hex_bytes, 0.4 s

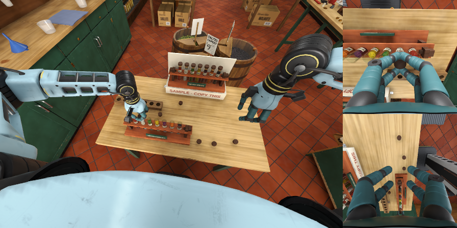R 270 375 224, 0 100 0, -17 0 -98, 30, tips 19 -23 131, 19 23 131, -19 23 131, -19 -23 131. L -155 526 298, 0 100 0, -99 0 16, 0, tips 19 5 130, 19 -4 131, -19 -5 131, -19 5 131. Base. Head 9 59. Camera 687, 0 86 51, 100 0 0

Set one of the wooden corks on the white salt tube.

800800800800800800BC380080080080080080080080080080080080080680683E800800800FFF800800800800800800800800800800800800800800800800800
